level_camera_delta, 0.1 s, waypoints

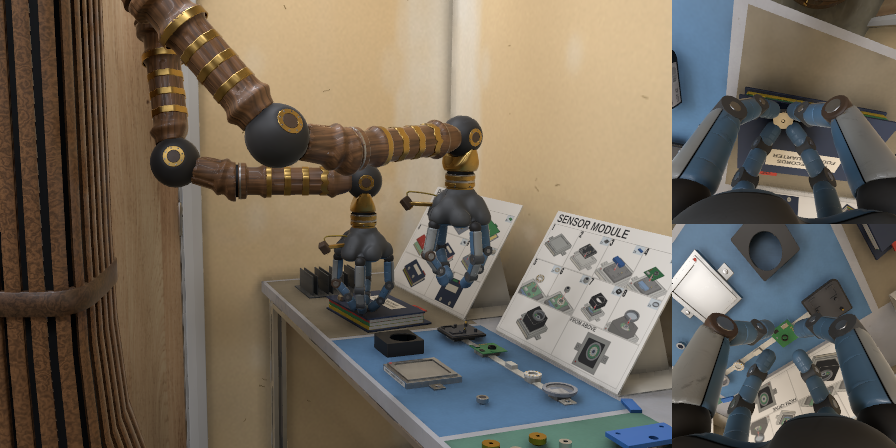R 245 365 1607, -1 100 1, 90 0 43, 40, tips 0 -30 179, 30 0 179, 0 29 178, -30 0 179. L 62 474 1799, 0 100 0, -99 0 16, 19, tips 0 19 178, 21 0 178, 0 -20 178, -18 -1 176. Base. Camera 525, 0 16 99, 100 0 0

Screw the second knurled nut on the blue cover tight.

R500500499500500500501t500499500i500500500m500500500r500500500 L499500500499589500486t500490494i485501492m503516491r513499492 B500500500
